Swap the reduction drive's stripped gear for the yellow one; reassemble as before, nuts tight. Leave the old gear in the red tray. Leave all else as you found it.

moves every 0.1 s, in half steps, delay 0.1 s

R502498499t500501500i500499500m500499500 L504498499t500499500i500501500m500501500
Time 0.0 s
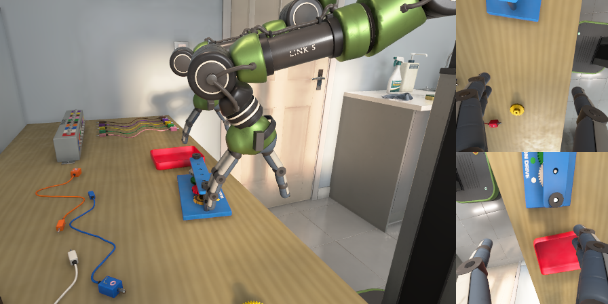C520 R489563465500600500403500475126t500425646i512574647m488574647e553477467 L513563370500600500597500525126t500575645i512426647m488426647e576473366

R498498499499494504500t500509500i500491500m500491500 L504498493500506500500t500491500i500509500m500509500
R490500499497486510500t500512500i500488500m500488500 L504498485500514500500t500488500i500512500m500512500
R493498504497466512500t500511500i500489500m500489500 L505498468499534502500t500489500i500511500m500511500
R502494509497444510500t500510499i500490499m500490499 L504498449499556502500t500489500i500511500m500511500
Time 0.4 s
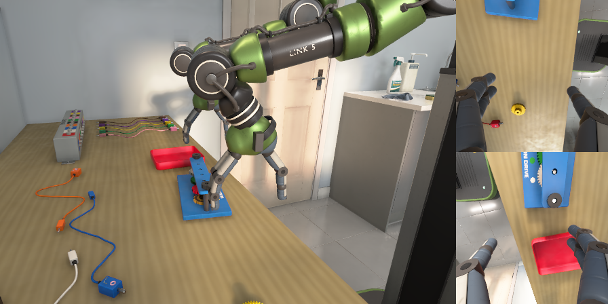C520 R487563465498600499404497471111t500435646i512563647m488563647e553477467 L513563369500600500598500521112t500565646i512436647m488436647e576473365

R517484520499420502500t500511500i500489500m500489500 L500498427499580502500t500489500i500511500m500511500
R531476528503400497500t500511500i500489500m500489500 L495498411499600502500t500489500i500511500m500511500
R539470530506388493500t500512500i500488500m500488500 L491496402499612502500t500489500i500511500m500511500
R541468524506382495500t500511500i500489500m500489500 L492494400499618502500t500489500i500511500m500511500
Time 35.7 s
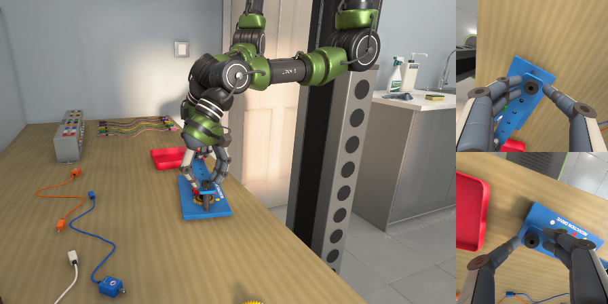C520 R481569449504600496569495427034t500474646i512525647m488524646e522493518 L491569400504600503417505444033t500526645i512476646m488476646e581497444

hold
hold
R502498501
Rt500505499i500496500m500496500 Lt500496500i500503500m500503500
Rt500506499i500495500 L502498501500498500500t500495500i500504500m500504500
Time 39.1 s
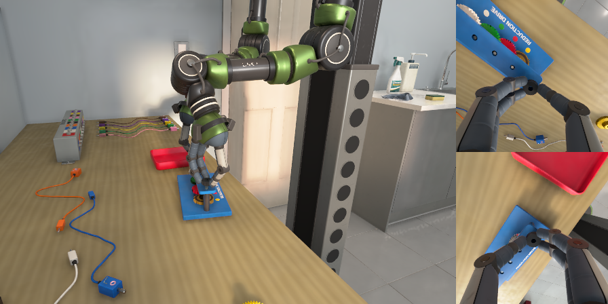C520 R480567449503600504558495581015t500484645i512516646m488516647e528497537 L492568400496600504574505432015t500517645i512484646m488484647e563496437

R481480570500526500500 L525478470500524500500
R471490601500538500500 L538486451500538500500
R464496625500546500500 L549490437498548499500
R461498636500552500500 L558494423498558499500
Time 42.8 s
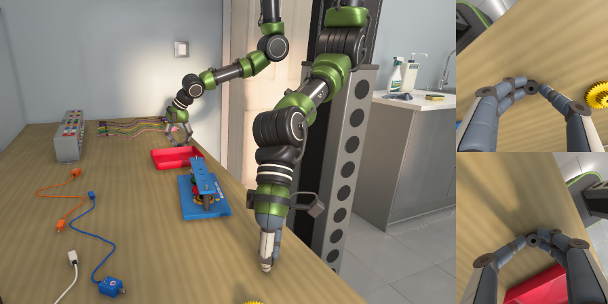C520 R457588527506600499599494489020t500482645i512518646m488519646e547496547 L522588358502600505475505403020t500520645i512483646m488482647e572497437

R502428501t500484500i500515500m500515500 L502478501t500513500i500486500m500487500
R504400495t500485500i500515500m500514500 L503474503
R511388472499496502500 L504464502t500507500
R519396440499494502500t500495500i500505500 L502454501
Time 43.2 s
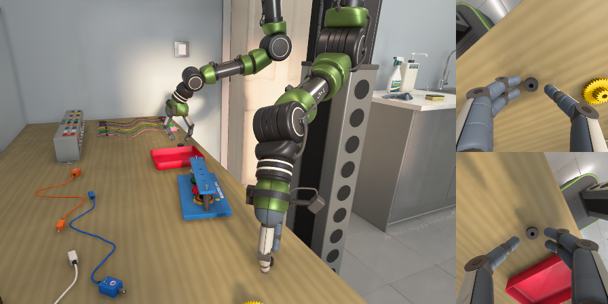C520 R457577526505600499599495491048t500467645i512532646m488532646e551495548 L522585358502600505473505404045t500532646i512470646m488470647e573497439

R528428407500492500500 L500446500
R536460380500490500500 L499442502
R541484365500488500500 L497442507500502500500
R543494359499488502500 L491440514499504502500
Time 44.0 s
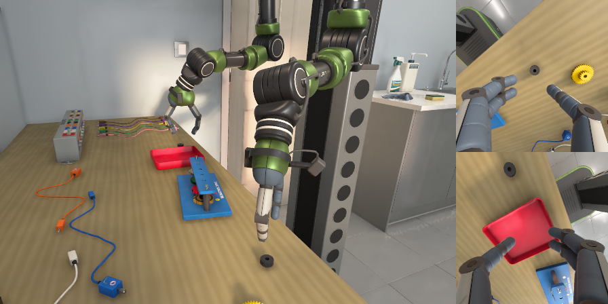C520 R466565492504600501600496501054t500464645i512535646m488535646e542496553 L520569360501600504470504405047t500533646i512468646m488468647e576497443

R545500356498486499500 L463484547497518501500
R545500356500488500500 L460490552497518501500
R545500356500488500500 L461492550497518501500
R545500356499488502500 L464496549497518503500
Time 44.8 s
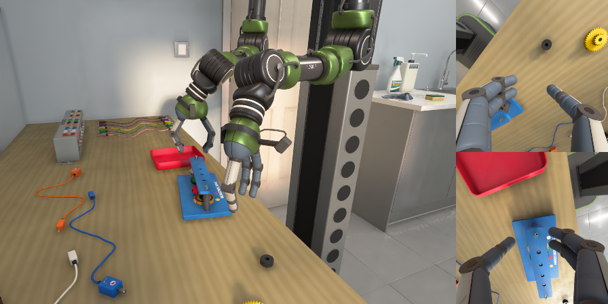C520 R480566447502600501599498516054t500464645i512535646m488535646e526496529 L509565374501600501454501411047t500533646i512468646m488468647e581497446

R534498393498490499500 L483498523499508502500
R526498420 L486498520499506502500
R515498454500496500500
R508498477
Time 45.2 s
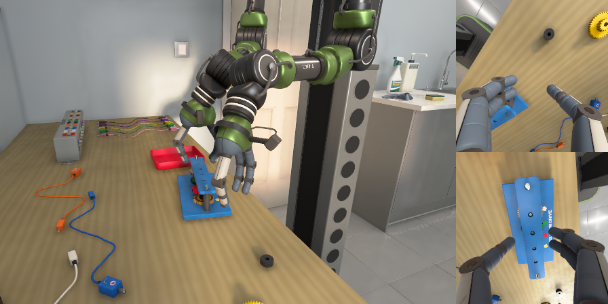C520 R485566428502600501598498521054t500464645i512535646m488535646e523492513 L506565377500600500449500414047t500533646i512468646m488468647e582497446

L499498506
hold
hold
hold
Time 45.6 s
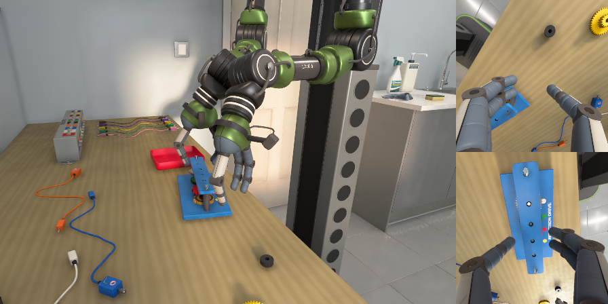C520 R486566425502600501598498522054t500464645i512535646m488535646e523491510 L505564378500600500448500414047t500533646i512468646m488468647e582497447

Lm500499500
R501498503 Lt500506502i500494502m500493502
Lt500520503i500480503m500480503
Lt500531502i500467502m500467502
Lt500535498i500466498m500466498
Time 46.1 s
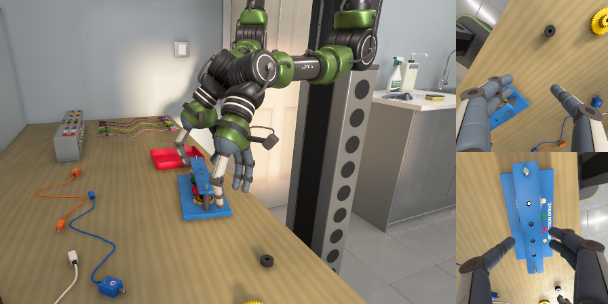C520 R486566425502600501598498522054t500464645i512535646m488535646e523491510 L505565378500600500448500414084t500551649i512450650m488450650e582497447

Li500476497m500476497
Lt500513497i500488497m500488497
hold
hold
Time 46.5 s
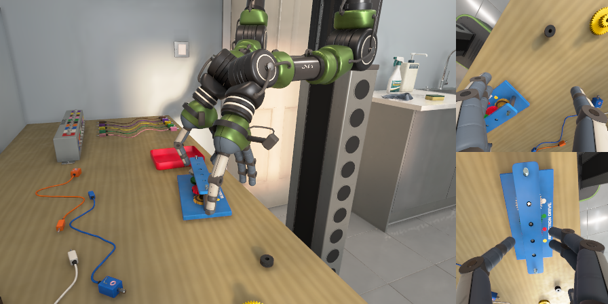C520 R486566425502600501598498522054t500464645i512535646m488535646e523491510 L505565378500600500448500414126t500575646i512427647m488426647e582497447

R501508503 Lt500496500i500504500m500504500
R501518503 Lt500488500i500512500m500512500
R499530502 Li500512500
R499536502 Lt500490499i500511499m500510499
R499536502 Lt500490499i500511499m500510499
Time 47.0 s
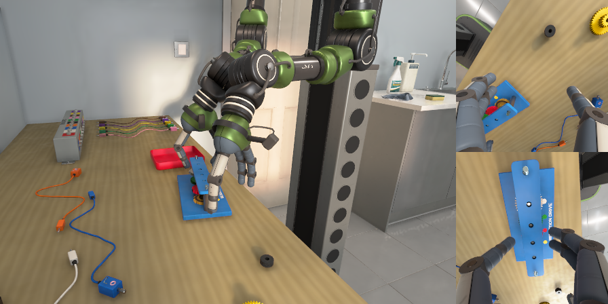C520 R486569425502600501598498522054t500464645i512535646m488535646e523491509 L505565378500600500448500414109t500564646i512438647m488438647e582497447

R501530503 Lt500489500i500511500m500511500
Lt500488500i500512500m500512500
Lt500488498i500513496m500512498
R501502503 Lt500488494i500512492m500512494
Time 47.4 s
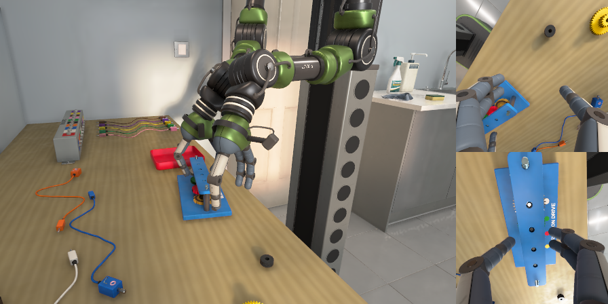C520 R486573425502600501598498522054t500464645i512535646m488535646e522490508 L505565378500600500448500414086t500552646i512450647m488449647e582497447

Lt500487488i500513485m500513488
Lt500487486i500512488m500513486
Lt500489490i500511492m500511490
Lt500489495i500510497m500510495
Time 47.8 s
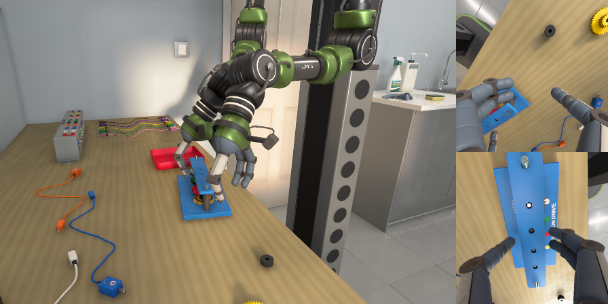C520 R486574425502600501598498522054t500464645i512535646m488535646e522490508 L505565378500600500448500414048t500534633i512469632m488468633e582497447

Lt500490498i500506499m500509498
Lt500494500i500505500m500506500
Lt500498499i500502500m500501500
Rt500505500i500495500m500495500 Lt500499500m500501500
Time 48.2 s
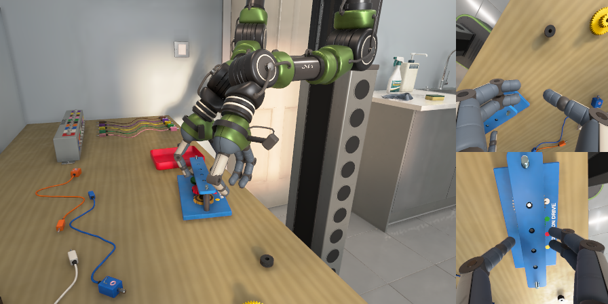C520 R486574425502600501598498522054t500464645i512535646m488535646e522490508 L505565378500600500448500414030t500524630i512477631m488477631e582497447

Li500501500m500501500
Ri500495500 Lt500499500
Rt500505500i500495500m500495500
Ri500495500m500495500
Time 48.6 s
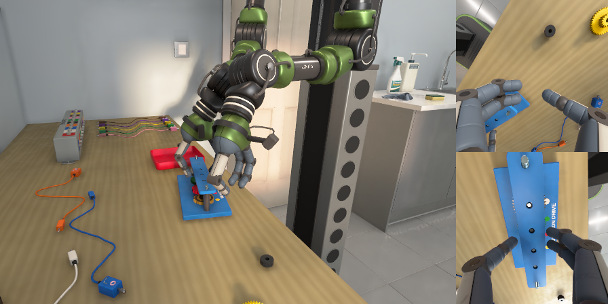C520 R486574425502600501598498522045t500468645i512530646m488531646e522490508 L505565378500600500448500414028t500523630i512478631m488478631e582497447

Rt500505500i500495500m500495500
Rt500504500i500495500m500495500
Rt500501500i500501500m500499500
Rt500506499i500495499m500495499
Rt500514496i500489497m500489497
Rt500521492i500482495m500483495
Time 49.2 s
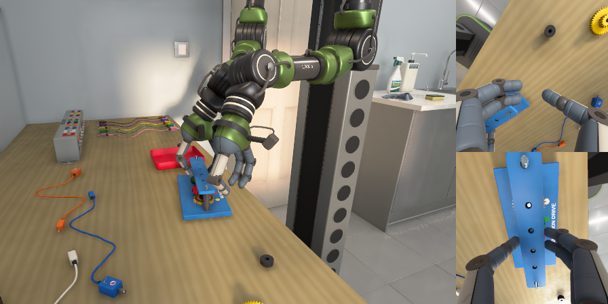C520 R486574425502600501598498522035t500474645i512526647m488526646e522490508 L505565378500600500448500414028t500523630i512478631m488478631e582497447

hold
R501492503t500520493i500482495m500483495
R501478503
R500462504i500482494
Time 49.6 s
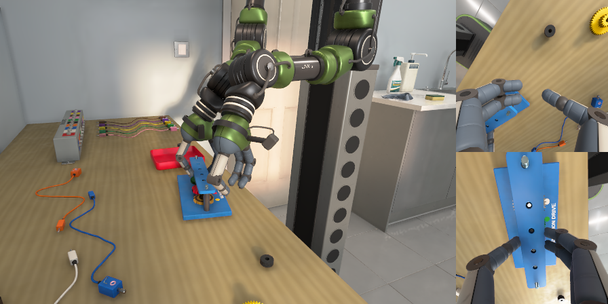C520 R486573425502600501598498522033t500475644i512526647m488526646e522490508 L505565378500600500448500414028t500523630i512478631m488478631e582497447

R499446511499502502500
R493442525497504501500
R479450554500506500500
R468466584500510500500
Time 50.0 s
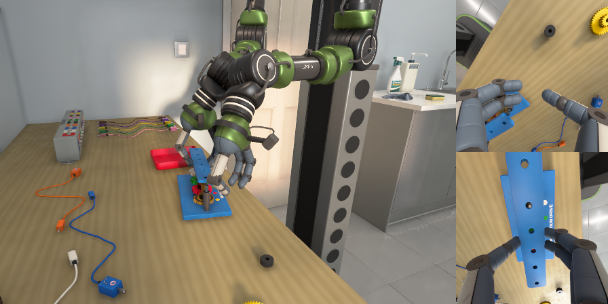C520 R485566427501600500598499521033t500475644i512526646m488526646e523492511 L505565378500600500448500414028t500523630i512478631m488478631e582497447

R456478610500514500500
R450484627500516500500
R447488634500516500500
R448488637500516500500
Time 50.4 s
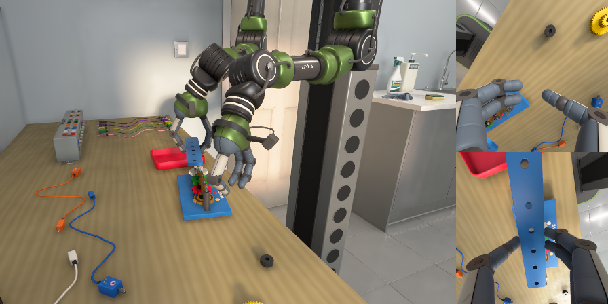C520 R478563443502600500599498514033t500475644i512526646m488526646e524495524 L505565378500600500448500414028t500523630i512478631m488478631e582497447

R448490637500516500500
R448490637500518500500
R446490636502518501500
R446488636502518501500 L499500506500502500500
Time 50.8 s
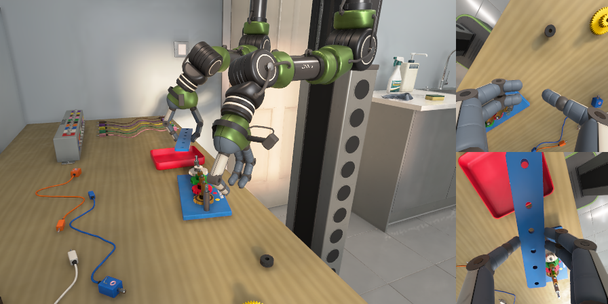C520 R469561467502600499600498504033t500475644i512526646m488526646e530497541 L505564378500600500448500414028t500523630i512478631m488478631e582497447

R446488636501516503500 L495500520500506500500
R448488637502516501500 L487502542501512498500
R449490635502516501500 L475504572501522498500
R449490635502518501500 L464506600503530497500
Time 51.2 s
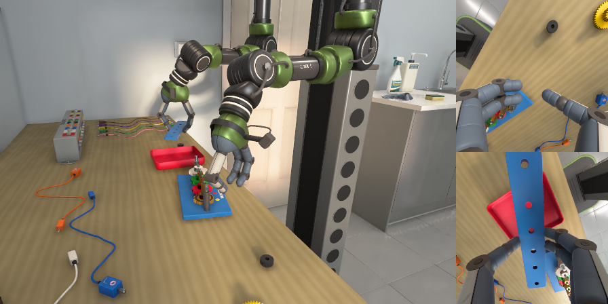C520 R460560488502600500600498495033t500475644i512526646m488526646e537497548 L503565383500600500444500417028t500523630i512478631m488478631e583497447

R447490634499518502500 L457510621503536497500
R446490636499518502500 L451510634506540496500
R446488636501518503500 L449510639506542496500
R446488636502516501500 L447510643506542496500
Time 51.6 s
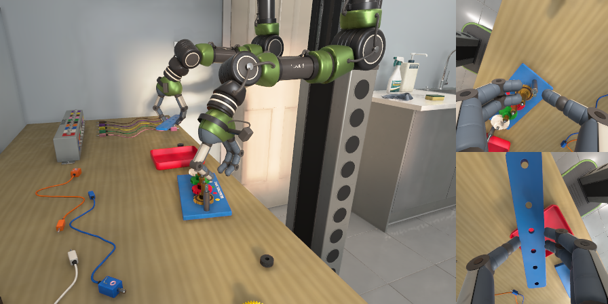C520 R451558509502600499599498485033t500475644i512526646m488526646e543496549 L496566403503600502428503430028t500523630i512478631m488478631e586496445

R447488634502516501500 L449510644504542495500
R447490634502516501500 L450510642504542495500
R449490629502516501500 L450510636504540495500
R455490616502514501500 L457508621505536498500
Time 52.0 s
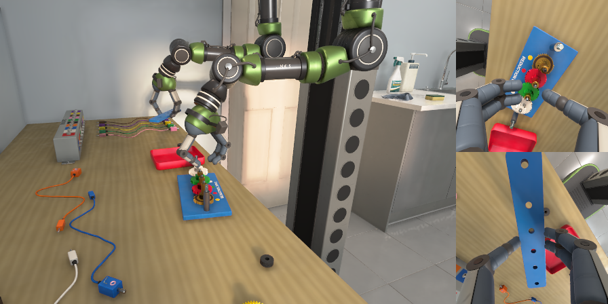C520 R443557529502600499597498477033t500475644i512526646m488526646e543496545 L488568425506600502415507448028t500523630i512478631m488478631e584497442

R463490593502512501500 L466506597503528497500
R476492566502508501500 L477504569503520499500
R487494538 L489502539503512499500
hold
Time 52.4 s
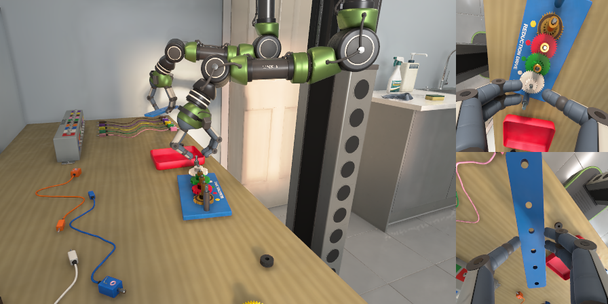C520 R437556542502600499596498471033t500475644i512526646m488526646e540497543 L483569437508600502409508460028t500523630i512478631m488478631e580497440

hold
hold
hold
Rm500482494
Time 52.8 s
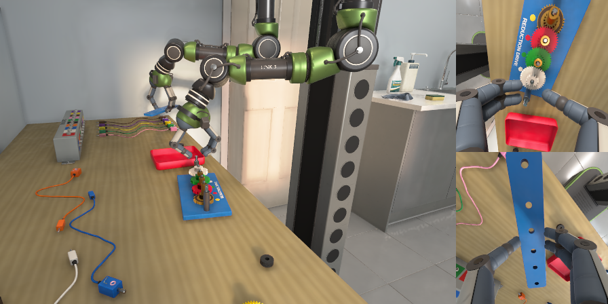C520 R437556542502600499596498471033t500475644i512526646m488525646e539497543 L483569438508600503408509461028t500523630i512478631m488478631e580497440

hold
R503498499
R503498497 L503500499
hold
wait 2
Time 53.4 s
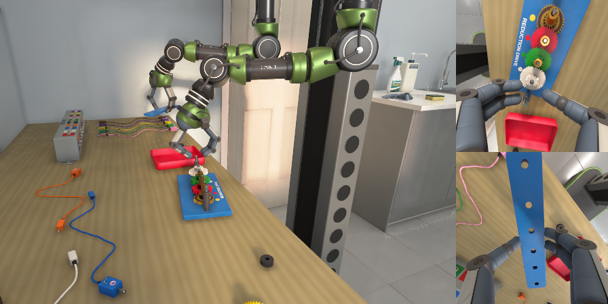C520 R437556542502600500596498471033t500475644i512525646m488525646e540497543 L483569438508600503408509461028t500523630i512478631m488478631e580497440

hold
L503510499
L503522499
L503536499
L503544499
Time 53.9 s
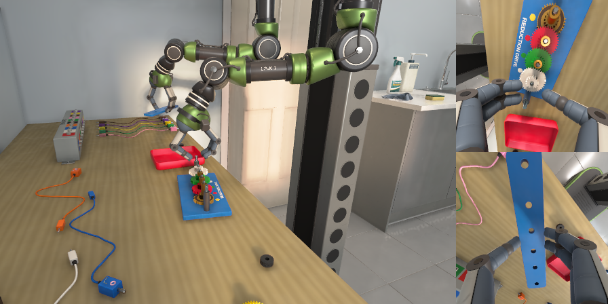C520 R437556542502600500596498471033t500475644i512525646m488525646e540497543 L483572438508600503408509461028t500523630i512478631m488478631e579497441

L503544499
L502536501
L502522501
hold
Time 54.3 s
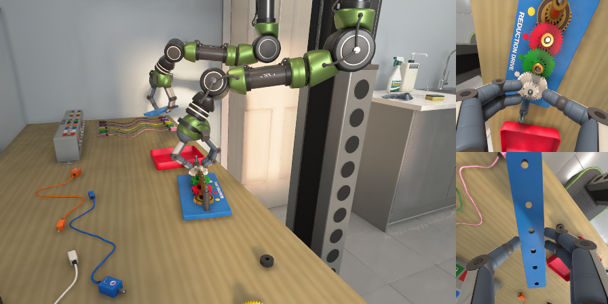C520 R437556542502600500596498471033t500475644i512525646m488525646e540497543 L483578438508600503408509461028t500523630i512478631m488478631e578497441

hold
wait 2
Lt500495500i500505500m500505500
hold
Lt500495500i500505500m500505500
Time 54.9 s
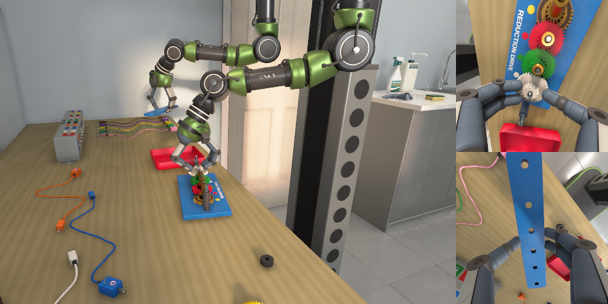C520 R437556542502600500596498471033t500475644i512525646m488525646e540497543 L483579438508600503408509461023t500521630i512480631m488480631e578497441

Lt500495500i500505500m500505500
Lt500495500i500505500m500505500
Lt500495500i500505500m500505500
Lt500499499i500500499m500501499
